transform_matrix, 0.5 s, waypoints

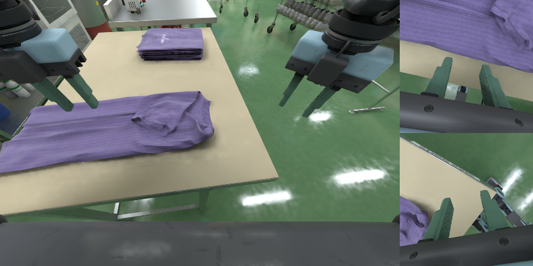R 442 -209 964, 0 0 -100, -64 -77 0, 40. L 438 252 974, 0 1 -100, 17 -98 -1, 40. Base. Head 0 55. Camera 224 0 1170, 57 0 -82, 0 -100 0
right matrix: 0.770 -0.638 0.002 0.442 -0.638 -0.770 0.000 -0.209 0.002 -0.002 -1.000 0.964; gripper: 0.040
left matrix: 0.985 0.173 0.002 0.438 0.173 -0.985 0.005 0.252 0.003 -0.005 -1.000 0.974; gripper: 0.040
base: 0.000 0.000 0.000
head: 0.000 0.961

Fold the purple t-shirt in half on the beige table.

right matrix: 0.804 -0.595 0.002 0.442 -0.595 -0.804 0.000 -0.197 0.002 -0.001 -1.000 0.959; gripper: 0.067
left matrix: 0.985 0.173 0.001 0.452 0.173 -0.985 0.005 0.236 0.002 -0.005 -1.000 0.967; gripper: 0.062
